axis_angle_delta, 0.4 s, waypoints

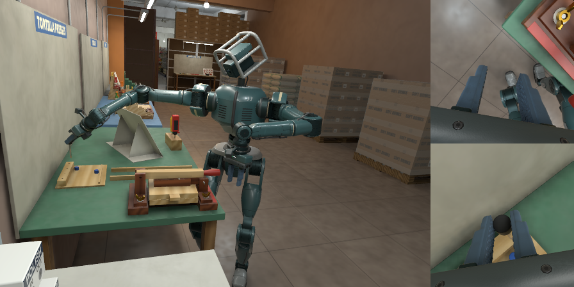R 458 -734 955, 6 -74 -67, -100 -8 1, 21. L 493 98 926, 5 -3 -100, -48 -88 1, 37. Base. Camera 1519 267 1387, -93 -24 -29, -27 96 8

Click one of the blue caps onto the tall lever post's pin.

right position: -2.4 8.3 0.6; rotation: 0.35 0.68 0.64 9.7; gripper: 1.6
left position: 0.7 -1.7 2.8; rotation: -0.52 -0.85 -0.07 25.1; gripper: 3.2
base: 0.0 0.0 0.0
